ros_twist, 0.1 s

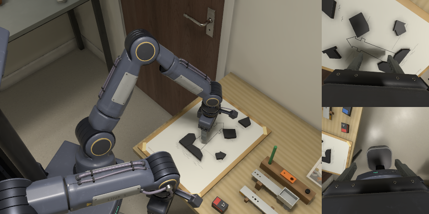R 375 48 274, 0 0 -100, 0 -100 0, 110. L 374 487 52, -1 -1 -100, -9 -100 1, 70. Base. Camera 542 -274 1194, -27 55 -79, 92 38 -5

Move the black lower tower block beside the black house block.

right_twist: {linear: {x: 0.000, y: 0.000, z: 0.000}, angular: {x: 0.00, y: 0.00, z: 0.00}}
right_gripper: {position: 0.110}
left_twist: {linear: {x: 0.152, y: 0.099, z: 0.015}, angular: {x: 0.01, y: 0.00, z: 0.85}}
left_gripper: {position: 0.055}
cmd_vel: {linear: {x: 0.000, y: 0.000}, angular: {z: 0.00}}
